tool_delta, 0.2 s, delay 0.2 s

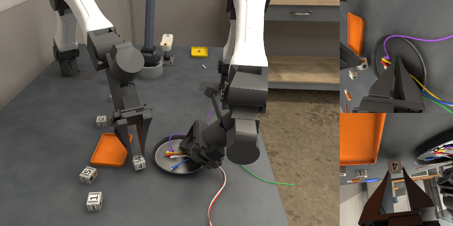R -78 426 450, 27 68 -69, 93 0 37, 24. L 33 444 501, -65 75 14, 76 65 2, 5. Camera 464, 0 57 82, 100 1 0

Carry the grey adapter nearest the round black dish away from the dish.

R407510510494482514490 L500500500500500500495
